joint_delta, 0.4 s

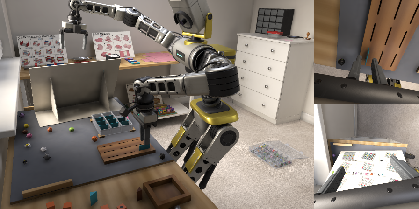R joints 125 29 -125 46 -59 92 74, 586 -318 317, 15 0 -99, -88 -45 -13, 110. L joints 110 71 -122 128 87 -76 66, 333 279 65, 0 0 -100, 19 -98 0, 24. Torso joints 362. Base. Camera 501 1127 551, -23 -90 -37, -97 24 1

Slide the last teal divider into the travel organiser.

R500500500501500500500500 L470489490490473528502500
